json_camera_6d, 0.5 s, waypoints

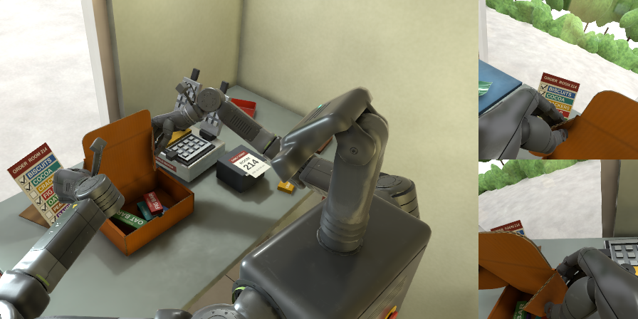R -253 -32 1135, -46 87 -16, -77 -30 57, 33, tips 14 17 124, 21 66 125, 4 63 125, -12 63 122, -27 66 109. L -383 38 988, -3 -7 100, 100 8 3, 0, tips 16 -38 124, 22 -52 126, 4 -51 125, -12 -49 122, -27 -49 109. Base. Camera 870, 8 -78 -63
{"right": {"position": [-0.253, -0.032, 1.135], "rotation": [-0.447, -0.383, -0.808, -0.768, -0.298, 0.567], "gripper": 0.033, "thumb": [0.014, 0.017, 0.124], "index": [0.021, 0.066, 0.125], "middle": [0.004, 0.063, 0.125], "ring": [-0.012, 0.063, 0.122], "little": [-0.027, 0.066, 0.109]}, "left": {"position": [-0.383, 0.038, 0.988], "rotation": [0.079, -0.994, -0.069, 0.996, 0.077, 0.034], "gripper": 0.000, "thumb": [0.016, -0.038, 0.124], "index": [0.022, -0.052, 0.126], "middle": [0.004, -0.051, 0.125], "ring": [-0.012, -0.049, 0.122], "little": [-0.027, -0.049, 0.109]}, "base": [0.000, 0.000, 0.000]}

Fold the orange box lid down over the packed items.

{"right": {"position": [-0.256, -0.030, 1.133], "rotation": [-0.445, -0.380, -0.811, -0.774, -0.294, 0.561], "gripper": 0.025, "thumb": [0.015, 0.017, 0.124], "index": [0.021, 0.058, 0.125], "middle": [0.004, 0.054, 0.125], "ring": [-0.012, 0.055, 0.122], "little": [-0.027, 0.057, 0.109]}, "left": {"position": [-0.383, 0.038, 0.989], "rotation": [0.077, -0.995, -0.070, 0.997, 0.075, 0.033], "gripper": 0.000, "thumb": [0.016, -0.053, 0.119], "index": [0.021, -0.044, 0.122], "middle": [0.004, -0.047, 0.123], "ring": [-0.011, -0.045, 0.120], "little": [-0.028, -0.049, 0.109]}, "base": [0.000, 0.000, 0.000]}
